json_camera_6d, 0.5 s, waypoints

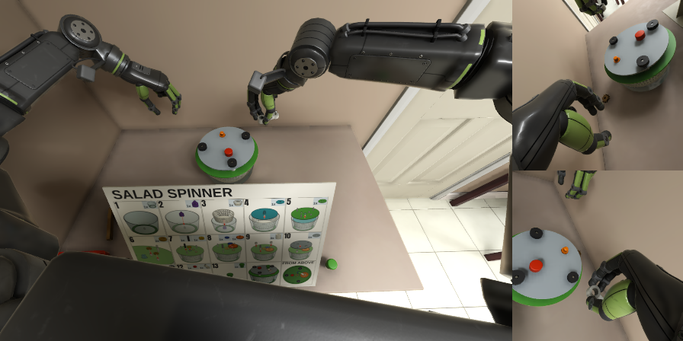R 15 -145 507, 1 56 83, -63 -64 44, 13, tips 15 31 124, 24 59 125, 6 59 125, -10 43 56, -22 42 51. L -277 -186 574, 0 55 83, -98 18 -12, 34, tips 15 -22 124, 24 -72 125, 6 -72 125, -10 -40 66, -22 -39 60. Base. Head 9 56. Camera 561, 0 -56 -83
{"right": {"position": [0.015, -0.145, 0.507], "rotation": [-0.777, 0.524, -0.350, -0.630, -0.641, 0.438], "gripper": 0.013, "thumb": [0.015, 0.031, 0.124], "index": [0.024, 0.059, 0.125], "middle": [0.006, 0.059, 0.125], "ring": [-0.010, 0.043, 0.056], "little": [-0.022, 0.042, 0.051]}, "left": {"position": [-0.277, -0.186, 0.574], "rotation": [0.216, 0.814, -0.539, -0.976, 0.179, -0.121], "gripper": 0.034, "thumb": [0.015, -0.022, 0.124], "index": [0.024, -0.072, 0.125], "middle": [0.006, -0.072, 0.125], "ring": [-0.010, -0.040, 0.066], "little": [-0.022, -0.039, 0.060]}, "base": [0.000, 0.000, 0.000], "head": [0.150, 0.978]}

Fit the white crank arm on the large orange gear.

{"right": {"position": [-0.073, -0.158, 0.535], "rotation": [-0.995, 0.088, -0.056, -0.104, -0.826, 0.554], "gripper": 0.000, "thumb": [0.016, 0.043, 0.121], "index": [0.022, 0.052, 0.123], "middle": [0.006, 0.054, 0.122], "ring": [-0.011, 0.043, 0.055], "little": [-0.021, 0.041, 0.051]}, "left": {"position": [-0.277, -0.186, 0.574], "rotation": [0.216, 0.814, -0.539, -0.976, 0.179, -0.121], "gripper": 0.034, "thumb": [0.015, -0.022, 0.125], "index": [0.024, -0.072, 0.125], "middle": [0.006, -0.072, 0.125], "ring": [-0.010, -0.040, 0.066], "little": [-0.021, -0.039, 0.060]}, "base": [0.000, 0.000, 0.000], "head": [0.150, 0.978]}
